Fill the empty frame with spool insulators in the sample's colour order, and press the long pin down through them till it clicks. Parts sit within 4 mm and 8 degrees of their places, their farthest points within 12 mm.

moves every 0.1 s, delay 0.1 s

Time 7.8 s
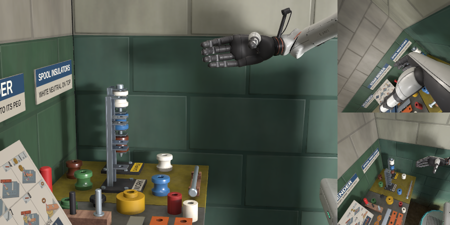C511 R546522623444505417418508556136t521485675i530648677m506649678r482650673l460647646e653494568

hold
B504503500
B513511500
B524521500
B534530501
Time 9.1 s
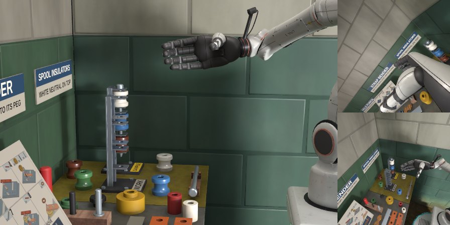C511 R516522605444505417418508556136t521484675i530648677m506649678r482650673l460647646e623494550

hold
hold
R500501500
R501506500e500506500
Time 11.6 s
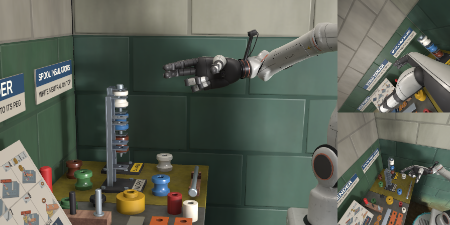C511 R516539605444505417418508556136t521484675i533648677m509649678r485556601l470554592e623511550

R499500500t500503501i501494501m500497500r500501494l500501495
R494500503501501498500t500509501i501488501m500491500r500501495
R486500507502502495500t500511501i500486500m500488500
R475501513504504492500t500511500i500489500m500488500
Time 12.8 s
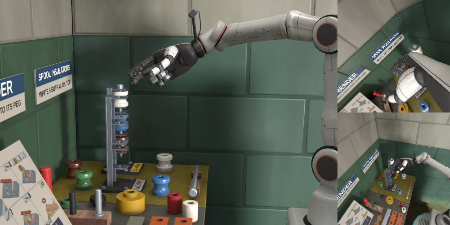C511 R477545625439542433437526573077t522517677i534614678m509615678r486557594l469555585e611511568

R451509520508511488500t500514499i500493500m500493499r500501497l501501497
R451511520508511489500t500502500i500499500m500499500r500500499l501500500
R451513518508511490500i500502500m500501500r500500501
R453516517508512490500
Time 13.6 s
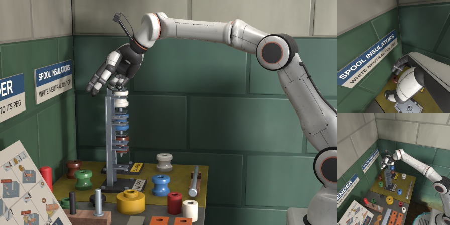C511 R433562645444576467475522594071t521520677i534613678m509613678r486557594l470555584e571528586

R463530513510514493500
R467534513509514494500
R472537512509513495500
R478542510509514496500
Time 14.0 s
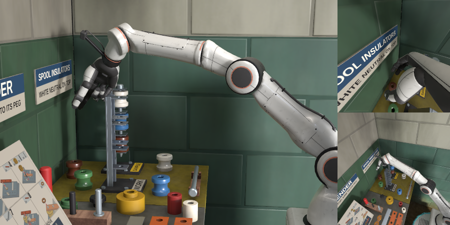C511 R419577652448585488496511599072t521520677i534613678m509613678r486557594l470555584e551547588

R483546509509515497500
R489551507509515497500
R495554504508515497500
R501552502507514498500
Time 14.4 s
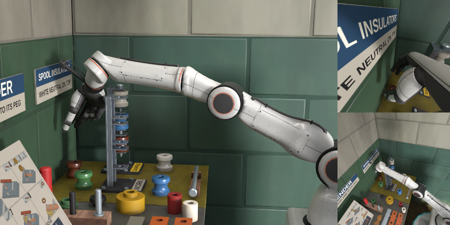C511 R414598656452587510518499598072t521520677i534613678m509613678r486557594l470555584e540563585

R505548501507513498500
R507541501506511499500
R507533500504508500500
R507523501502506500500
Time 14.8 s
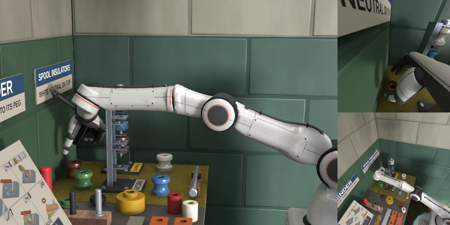C511 R415616657456586524534491594072t521520677i534613678m509613678r486557594l470555584e537568582

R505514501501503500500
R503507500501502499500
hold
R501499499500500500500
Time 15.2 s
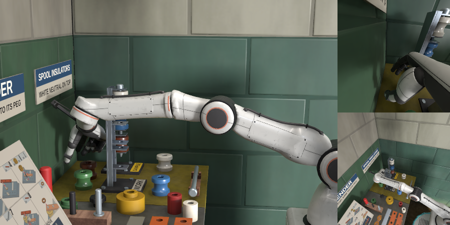C511 R416620658457586527537489592072t521520677i534613678m509613678r486557594l470555584e536570582

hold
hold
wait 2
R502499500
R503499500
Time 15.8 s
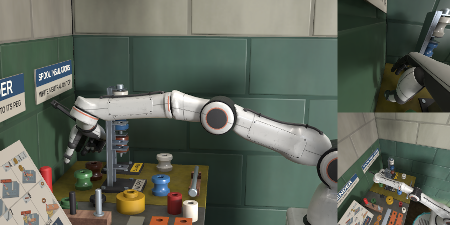C511 R416620658457586527537490592072t521520677i534613678m509613678r486557594l470555584e536569582

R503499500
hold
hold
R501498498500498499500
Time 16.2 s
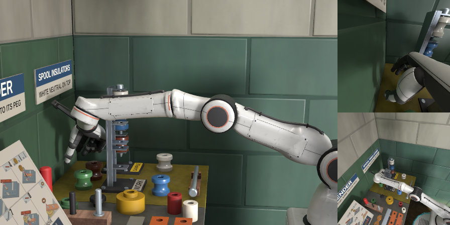C511 R417620658457586527537490592072t521520677i534613678m509613678r486557594l470555584e537568582

R500496496501496498500
R498494494503493496500
R496493491504489494500
R496493489504487491500
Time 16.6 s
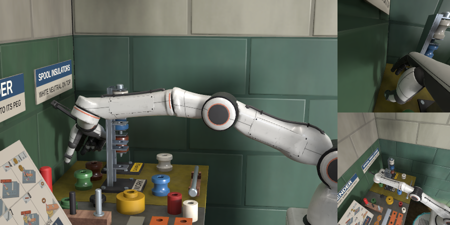C511 R416619656459587526528485595072t521520677i534613678m509613678r486557594l470555584e538565581

R497491488504487490500
R499492489504487490500
R502492490504488489500
R504492492504489488500
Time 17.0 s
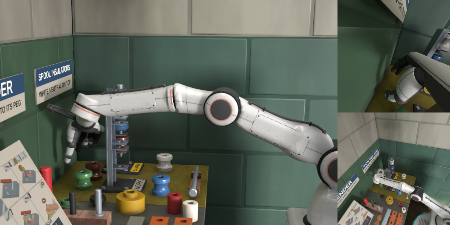C511 R415616651468592524506477597072t521520677i534613678m509613678r486557594l470555584e539561579

R505494494504489487500
R507494496503490486500
R508494497502491485500
R509497499502492485500
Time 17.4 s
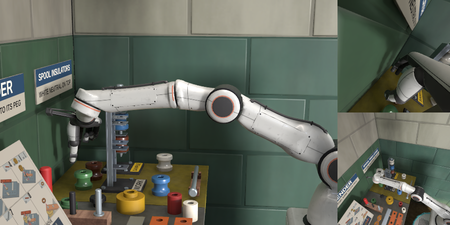C511 R418614648484596525485473595072t521520677i534613678m509613678r486557594l470555584e539561578

R510499500503492485500
R511500502503492485500
R511499503502492485500
R513503505501492485500
